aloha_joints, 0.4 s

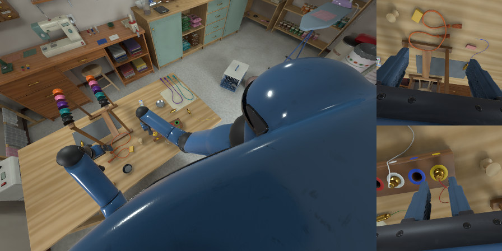R joints -18 24 68 0 -91 22, 554 -63 124, 0 0 -100, 7 100 0, 31. L joints 2 4 123 1 -106 -2, 496 230 284, 35 0 -94, 0 100 0, 94. Torso joints 830. Camera 83 -38 937, 38 -28 -88, -59 -81 0
[0.043, 0.068, 2.138, 0.017, -1.854, -0.039, 1.00, -0.313, 0.411, 1.185, -0.002, -1.594, 0.384, 0.33, 0.830]

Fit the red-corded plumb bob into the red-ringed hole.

[0.042, 0.068, 2.138, 0.016, -1.854, -0.039, 1.00, -0.310, 0.416, 1.111, 0.000, -1.525, 0.381, 0.33, 0.830]
